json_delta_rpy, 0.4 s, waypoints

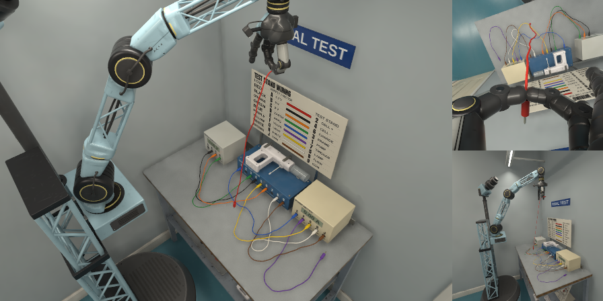R 629 -333 835, 0 0 -100, 35 94 0, 0, tips 0 -13 158, 30 95 176, 0 7 160, -30 96 176. Camera -34 -911 1326, 45 56 -69, 76 -65 -4

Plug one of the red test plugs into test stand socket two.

{"arm": {"position": {"x": 0.0, "y": 0.0, "z": 0.1}, "thumb": {"thumb_x": 0.0, "thumb_y": 8.0, "thumb_z": -5.0}, "index": {"index_x": 0.0, "index_y": 0.5, "index_z": -0.4}, "middle": {"middle_x": 0.0, "middle_y": -12.3, "middle_z": -7.9}, "ring": {"ring_x": 0.0, "ring_y": 0.4, "ring_z": -0.2}}}
